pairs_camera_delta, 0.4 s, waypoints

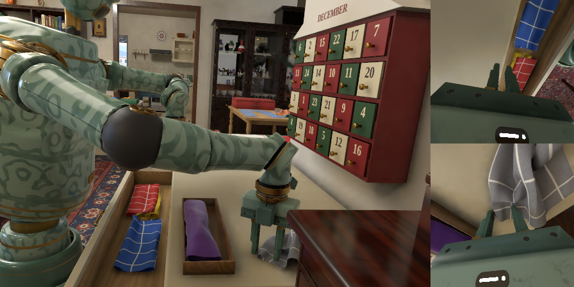R 108 227 655, -6 98 21, 90 14 -42, 38. L -133 63 1020, -3 98 21, -99 0 -11, 14. Base. Camera 1118, 6 -98 -21

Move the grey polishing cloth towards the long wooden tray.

R: position x=+0 y=+1 z=+0 rotation rx=+0.0 ry=+0.0 rz=-0.1 grip=-18 | L: position x=+0 y=+0 z=+0 rotation rx=+0.0 ry=-0.3 rz=-0.5 | base forward=+0 left=-1 turn_left=+0.0
